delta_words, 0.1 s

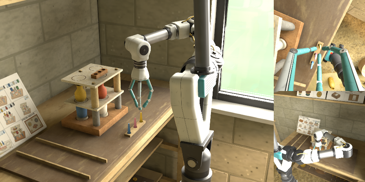R 5 777 1544, 0 100 0, 81 0 -59, 22, tips 0 -17 199, 15 8 199, -15 8 199. Base. Camera 887, -1 41 91, 100 2 0

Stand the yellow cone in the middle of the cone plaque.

R down 4 tipaway 0 open 1t500499500i500500500m500500500 B500500500
